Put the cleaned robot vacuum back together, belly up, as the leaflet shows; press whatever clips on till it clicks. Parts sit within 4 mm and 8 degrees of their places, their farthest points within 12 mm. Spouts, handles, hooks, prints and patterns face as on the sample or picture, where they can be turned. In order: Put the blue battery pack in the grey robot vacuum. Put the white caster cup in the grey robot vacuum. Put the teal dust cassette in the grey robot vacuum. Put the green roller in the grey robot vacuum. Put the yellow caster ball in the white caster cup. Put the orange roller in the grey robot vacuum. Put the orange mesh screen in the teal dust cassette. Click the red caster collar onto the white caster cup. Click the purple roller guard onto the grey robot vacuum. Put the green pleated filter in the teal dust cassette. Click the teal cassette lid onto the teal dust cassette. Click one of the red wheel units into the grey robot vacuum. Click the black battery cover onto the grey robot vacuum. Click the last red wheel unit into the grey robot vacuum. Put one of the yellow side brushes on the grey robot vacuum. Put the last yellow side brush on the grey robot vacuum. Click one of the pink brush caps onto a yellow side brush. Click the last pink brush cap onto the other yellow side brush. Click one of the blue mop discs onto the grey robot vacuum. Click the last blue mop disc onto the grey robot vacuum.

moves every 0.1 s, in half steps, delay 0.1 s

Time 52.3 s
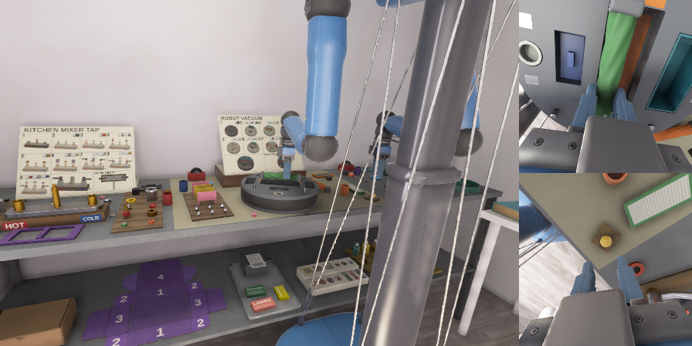C516 R630575532500600501509499600033e656525457 L531579520500600500509500600025e545531442

L499508502499500504500
L499520504500500506500
L499524504
L500522500
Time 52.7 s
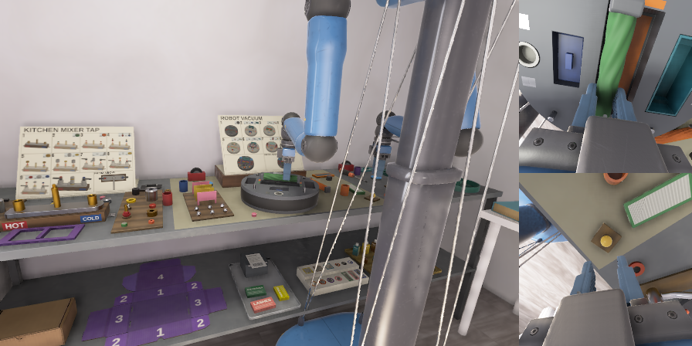C516 R630575532500600501509499600033e656525456 L531581521497600500509500600025e545531442

L500520500
L500516500
L500510500
hold
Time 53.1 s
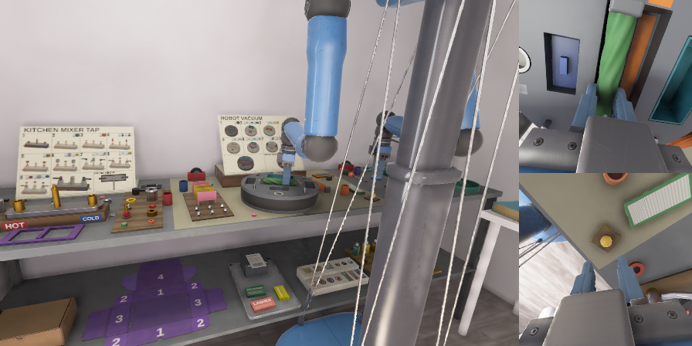C516 R630575532500600501509499600033e656525456 L531585521497600500509500600025e545531442

hold
hold
L500498500500500500510
L500500500500500500507
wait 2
